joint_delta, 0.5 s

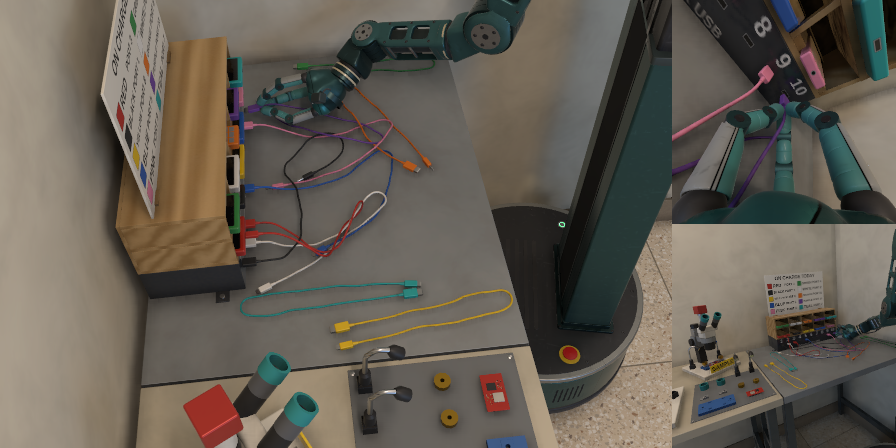R joints 18 11 62 67 -64 -20, 601 2 46, 95 20 -22, 28 -84 45, 0, tips 0 -9 153, 10 6 155, -4 3 152. Torso joints 695. Base. Camera 245 1081 1058, 13 -61 -78, -99 -14 -6

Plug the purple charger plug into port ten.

R499513481503499492499t500504498i496497498m503498498 B500500500
